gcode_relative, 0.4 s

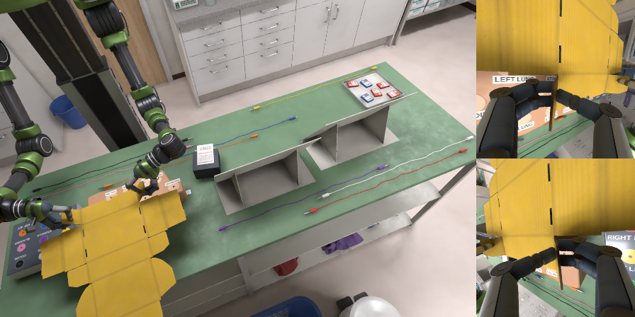R 631 -166 184, 26 54 -80, -7 -82 -57, 0, tips 0 -6 128, 12 8 130, -12 9 127. L 637 90 184, 19 -57 -80, -3 -82 57, 0, tips 0 6 128, 12 -8 130, -12 -7 129. Base. Camera 1289 301 1078, -57 17 -81, 41 91 -9

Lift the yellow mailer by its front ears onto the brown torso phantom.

T1 G91 G1 X-76.0 Y24.1 Z-11.3 A0.3 B-0.2 C-0.3 S0.0
T2 G91 G1 X-73.1 Y25.3 Z-11.2 A0.0 B0.1 C-0.9 S0.0
